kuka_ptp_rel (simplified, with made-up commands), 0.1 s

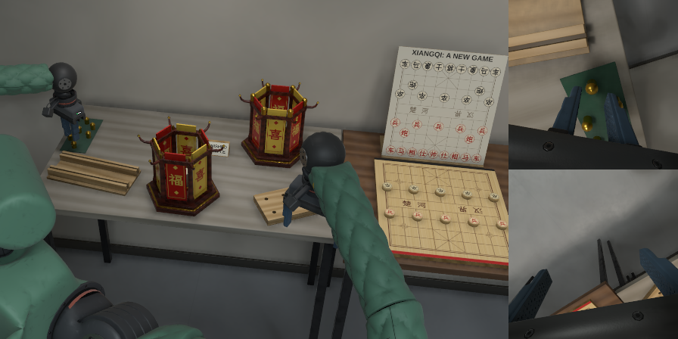R joints 150 79 -121 127 -65 106 -131, 499 -433 300, 0 -1 -100, 0 100 -1, 110. L joints 119 70 -124 107 97 -81 26, 708 499 54, 0 0 -100, 13 99 0, 30. Torso joints 462. Base. Camera -432 -790 1256, 68 37 -63, 51 -86 4

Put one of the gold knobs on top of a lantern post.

L: PTP_REL {A1 -0.06, A2 -0.05, A3 0.00, A4 -0.06, A5 0.00, A6 0.05, A7 -0.02}
